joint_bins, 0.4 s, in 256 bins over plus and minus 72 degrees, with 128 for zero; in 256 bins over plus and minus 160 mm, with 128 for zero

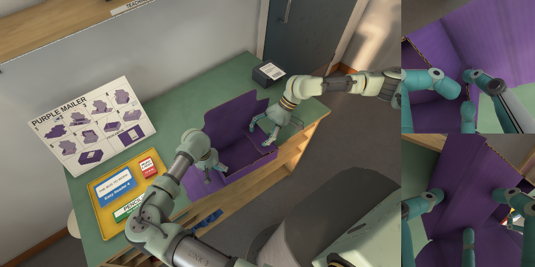R joints 65 43 -76 101 110 -71 -15, 494 -101 910, 4 57 -82, 7 82 57, 74, tips 0 -45 147, 39 22 146, -40 24 147. L joints 73 35 -88 93 107 -89 -5, 514 135 868, 1 -17 -98, -2 98 -17, 9, tips 0 0 147, 16 -9 108, -16 -10 108. Torso joints 407. Base. Camera 158 291 1670, 54 -21 -82, -53 -84 -13

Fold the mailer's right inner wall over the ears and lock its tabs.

145 107 106 121 127 99 162 134 128 128 128 129 129 128 128 127 128 128 128 128 128 128 128 128 20 128 128 128 128 128 128 128 128 128 128 128 128 128
